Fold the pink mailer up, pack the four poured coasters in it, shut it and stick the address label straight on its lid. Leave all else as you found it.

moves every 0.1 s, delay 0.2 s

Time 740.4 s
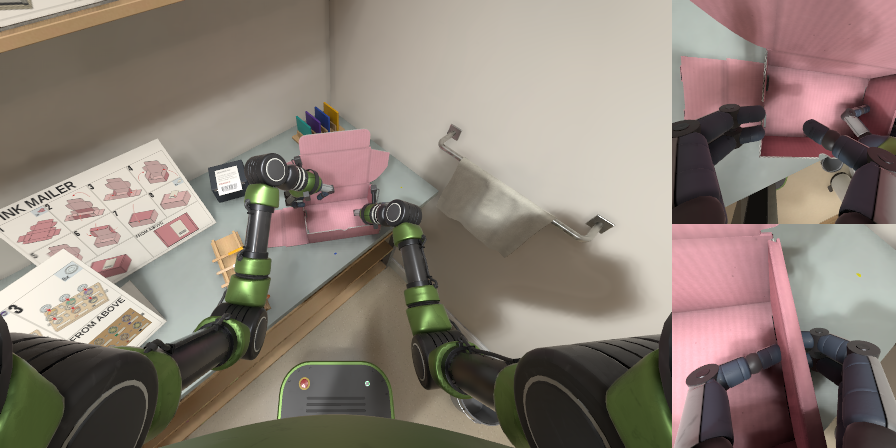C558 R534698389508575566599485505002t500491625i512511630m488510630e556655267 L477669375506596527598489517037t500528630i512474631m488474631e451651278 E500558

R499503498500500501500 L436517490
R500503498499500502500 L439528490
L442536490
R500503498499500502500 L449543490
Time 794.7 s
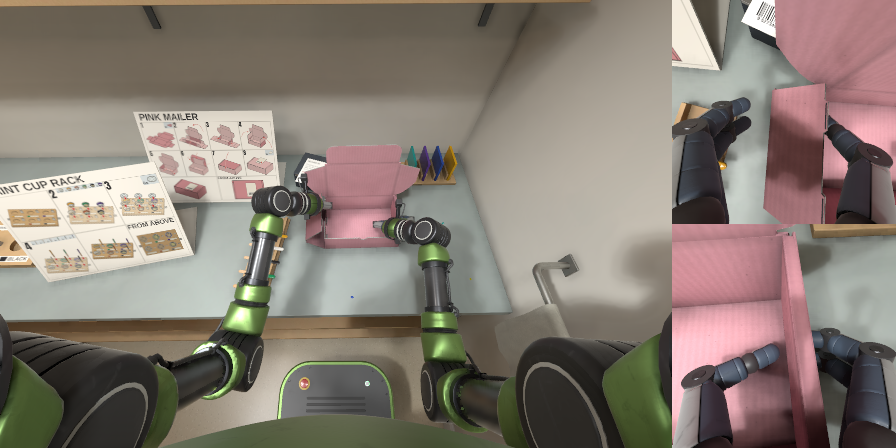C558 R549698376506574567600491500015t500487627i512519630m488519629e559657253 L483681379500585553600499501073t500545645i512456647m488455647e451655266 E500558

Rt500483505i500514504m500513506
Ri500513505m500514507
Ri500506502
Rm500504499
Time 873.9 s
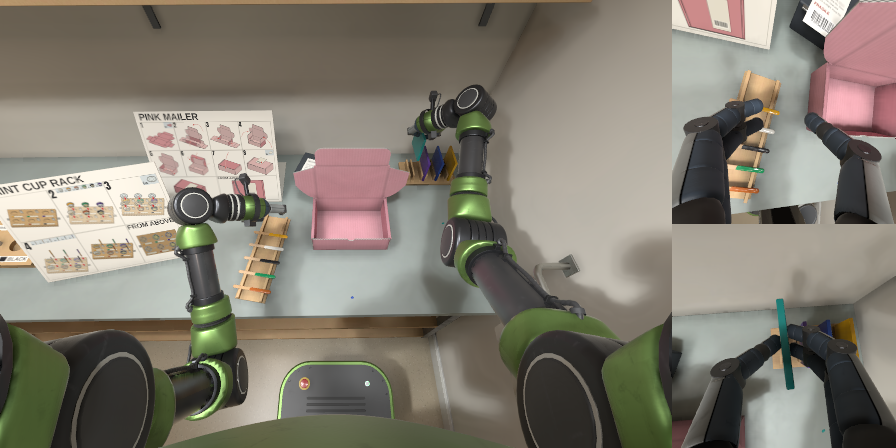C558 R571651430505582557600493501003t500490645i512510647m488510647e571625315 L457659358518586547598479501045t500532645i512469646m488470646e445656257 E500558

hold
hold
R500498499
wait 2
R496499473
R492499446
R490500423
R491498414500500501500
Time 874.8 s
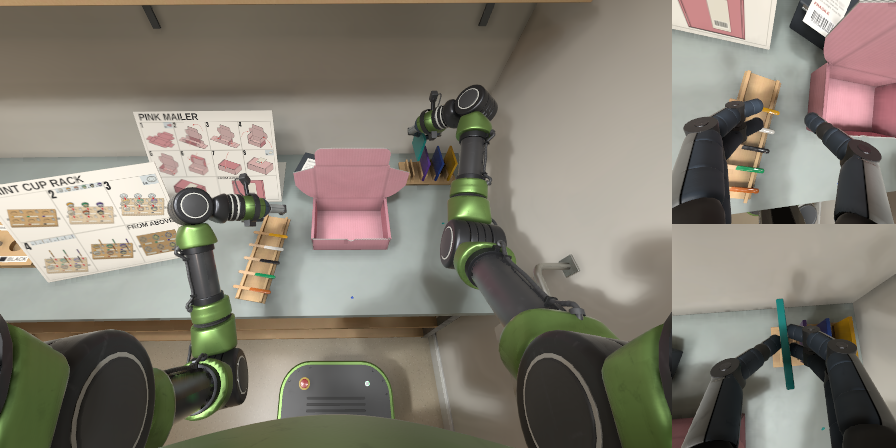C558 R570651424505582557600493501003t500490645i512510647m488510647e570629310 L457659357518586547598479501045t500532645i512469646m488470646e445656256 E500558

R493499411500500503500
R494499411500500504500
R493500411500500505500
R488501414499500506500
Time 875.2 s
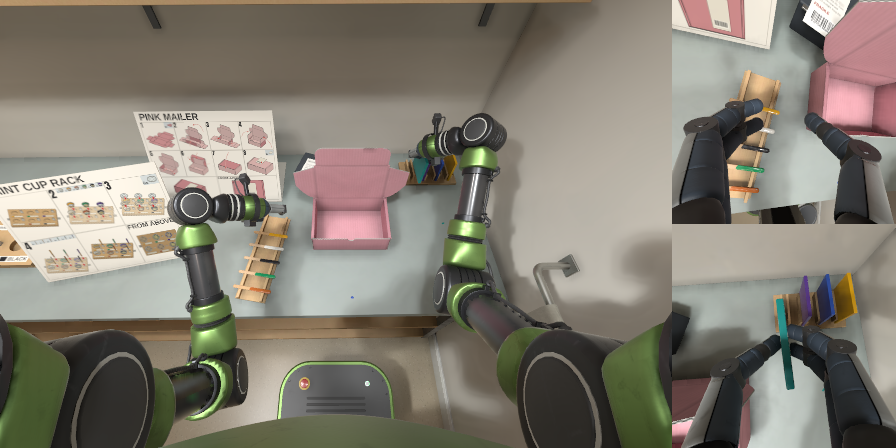C558 R568651398503581558600495501003t500490645i512510647m488510647e568645291 L457659358518586547598479501045t500532645i512469646m488470646e445656257 E500558

R472502425499500508500
R454504440499500509500
R436506461499500509500
R424507479499500508500
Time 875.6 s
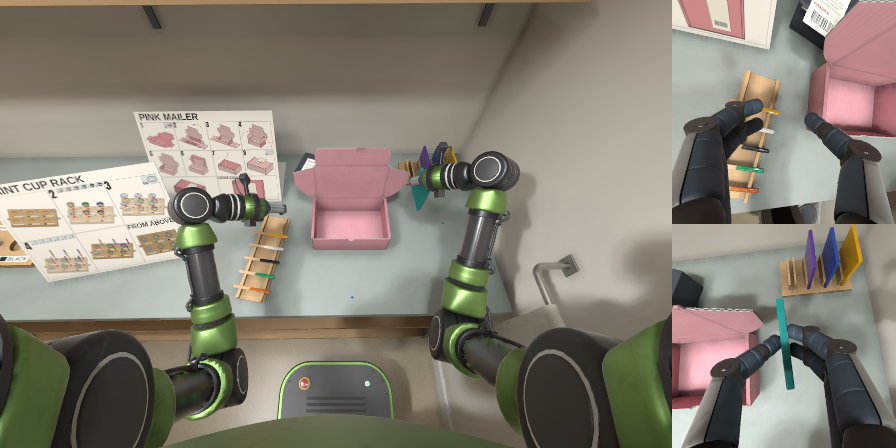C558 R561652375498582558600502501003t500490645i512510647m488510647e564653272 L457659358518586547598479501045t500532645i512469646m488470646e445656257 E500558

R419507492500500508500
R417507498500500507500
R417507500500499508500
R416507500500499508500
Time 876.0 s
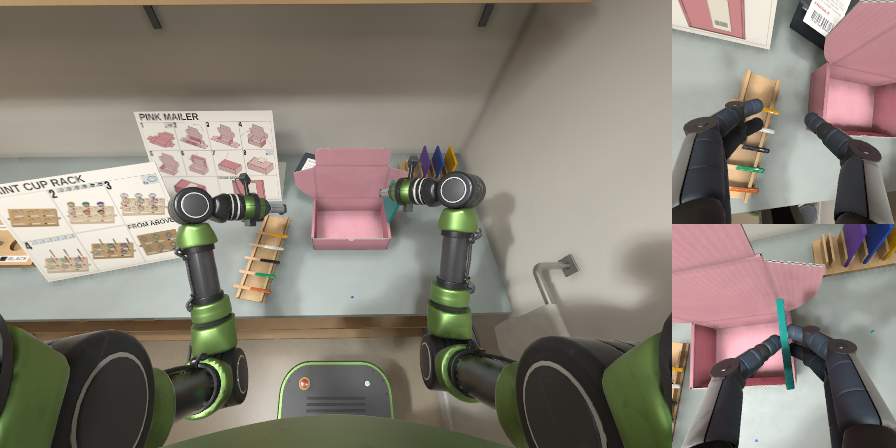C558 R537654370491582557599510500003t500490645i512510647m488510647e559655264 L457659358518586547598479501045t500532645i512469646m488470646e445656257 E500558

R416508500500499508500
R420509500501500508500
R445520501501500510500
R473532501501500512500
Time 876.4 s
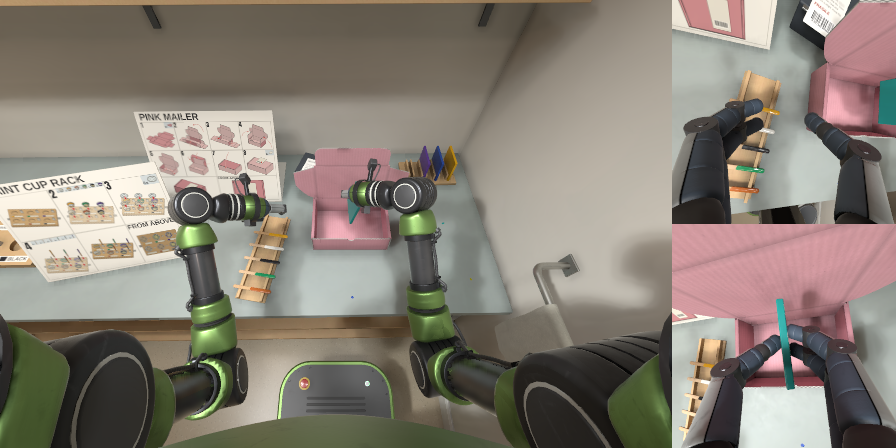C558 R508657370484581557598519501003t500490645i512510647m488510647e554655264 L457659358518586547598479501045t500532645i512469646m488470646e445656257 E500558

R497542502500500515500
R508547502500500516500
R511546502501500515500
R510542501501500513500
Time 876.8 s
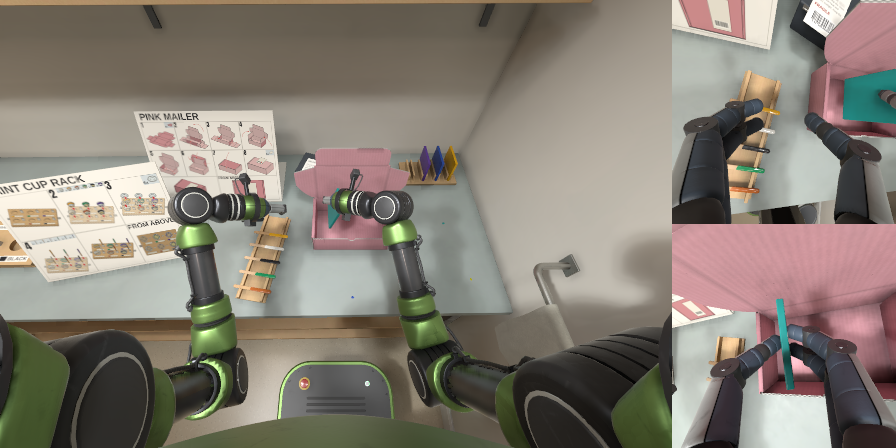C558 R505668371474578557595531501003t500490645i512510647m488510647e555656259 L457659358518586547598479501045t500532645i512469646m488470646e446656257 E500558

R507533501
R504523500
R502512499500500502500
hold
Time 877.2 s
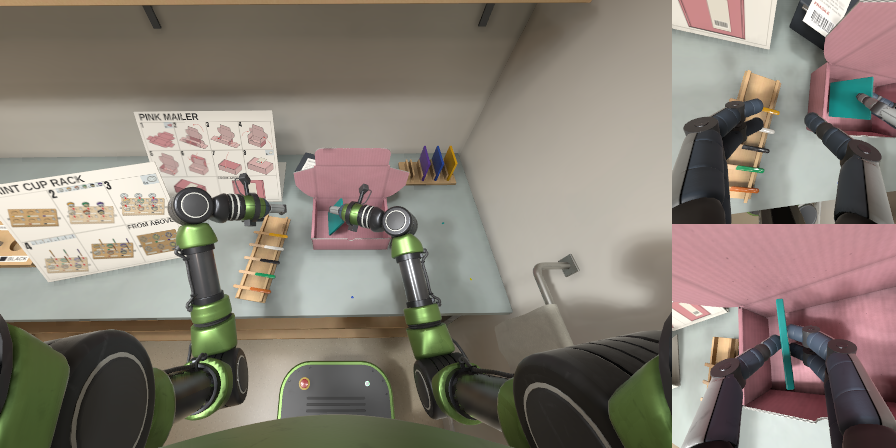C558 R507679372465574557591542501003t500490645i512510647m488510647e557657255 L457659358518586547598479501045t500532645i512469646m488470646e445656257 E500558

R501501499
Rt500510496i500490496m500490496
hold
hold
R501500499t500505498i500495498m500495498
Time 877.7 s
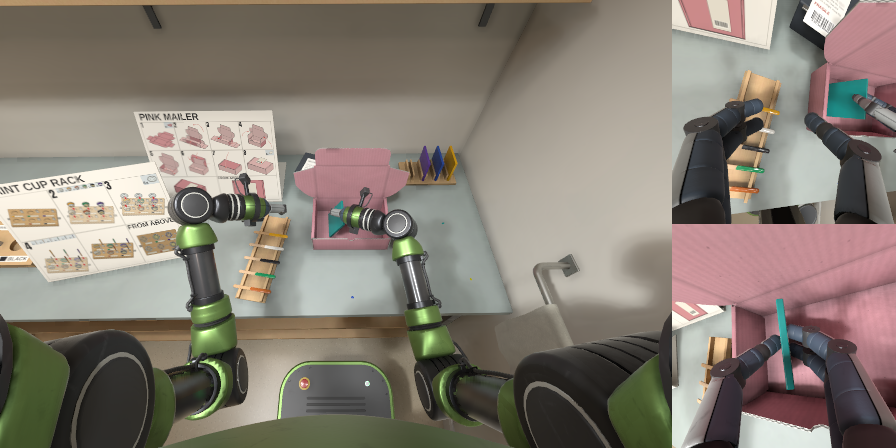C558 R507681372465574557591542501003t500490646i512510647m488510647e557657255 L457659358518586547598479501045t500532645i512469646m488470646e445656257 E500558

R502501499t500501500i500500501m500500501
R505503499499500499500t500499500i500502500m500502500
R507505499498499498500t500498500i500503500m500503500
R509507499497499496500t500496499i500504499m500504499
R510509500495498495500t500492499i500508499m500507499
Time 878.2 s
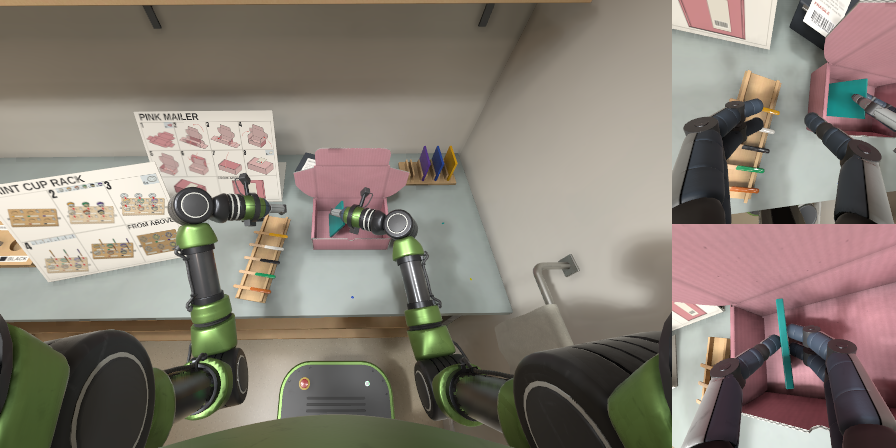C558 R508682372465575556591542501007t500488646i512512648m488512647e557657255 L457659358518586547598479501045t500532645i512469646m488470646e445656257 E500558

R510511500494497494500t500484500i500515500m500515500
R510513501492497494500t500478500i500521500m500521500
R508514500492497493500t500477500i500522500m500523500
R507515500491497493500
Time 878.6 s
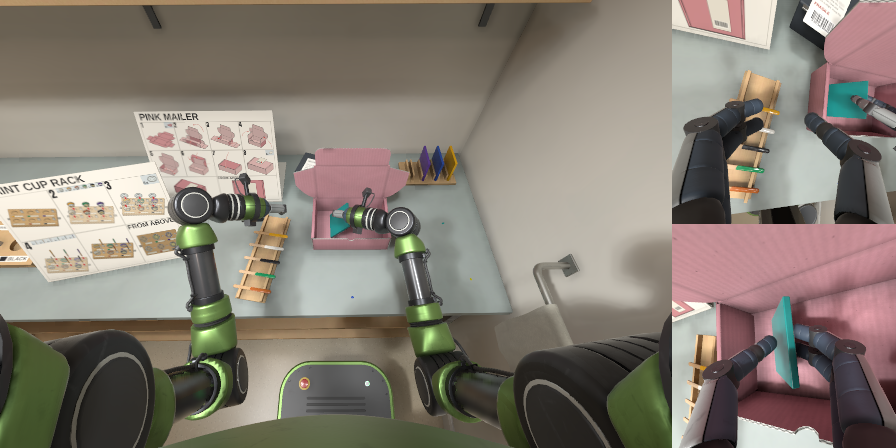C558 R511685372468579552593537501027t500478646i512522647m488521647e557656258 L457659358518586547598479501045t500532645i512469646m488470646e445656257 E500558

R506515500492497493500
R507514500493498494500
R507511500495499495500
R508508499497499495500
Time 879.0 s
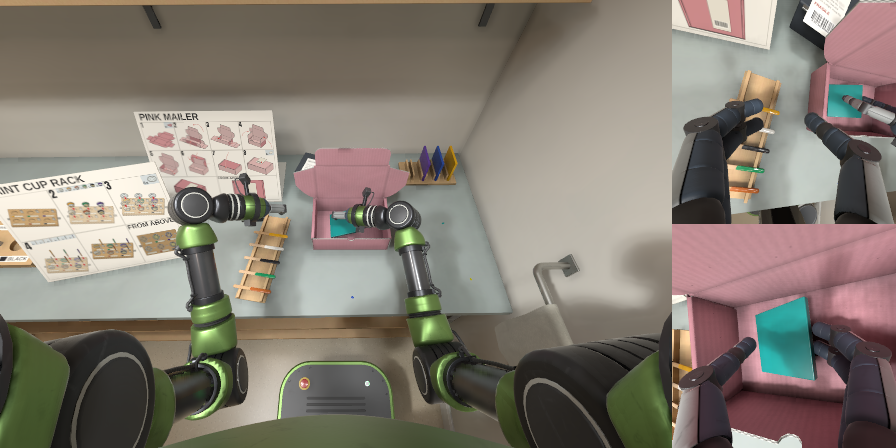C558 R513690372472586544595530501064t500459645i512540647m488540647e556656263 L457659358518586547598479501045t500532645i512469646m488470646e445656257 E500558

R507504499
R507501499
R507500499
R508496499m500503500
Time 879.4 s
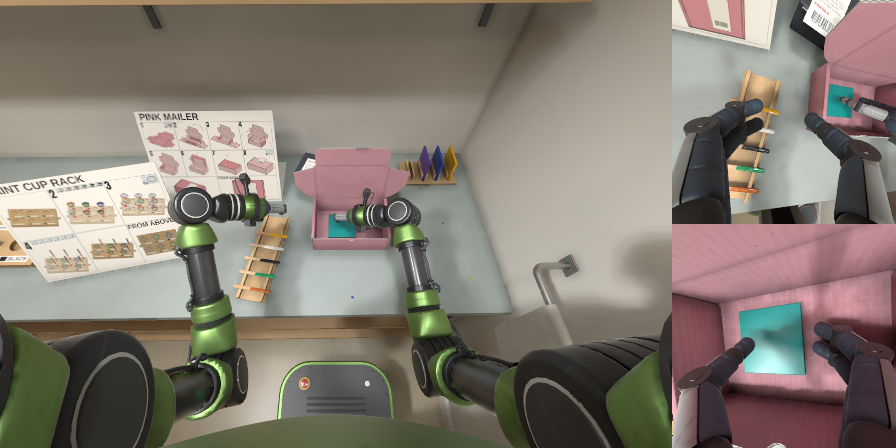C558 R515692372476588540597526501064t500458645i512541647m488539646e556655264 L457659358518586547598479501045t500532645i512469646m488470646e445656257 E500558

R514480497503501497500
R521460494506501494500
R529445492508502491500
R535439490508502490500m500500501
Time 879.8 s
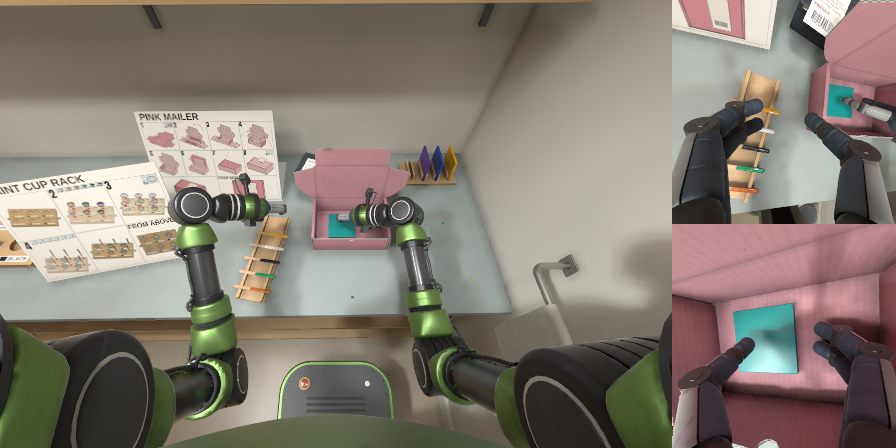C558 R519688371478588542597523501066t500458645i512541647m488541646e557656263 L457659358518586547598479501045t500532645i512469646m488470646e445656257 E500558

R548445489507502490500
R561454490506501491500m500499500
R572463496505500492500
R578468505504500492500
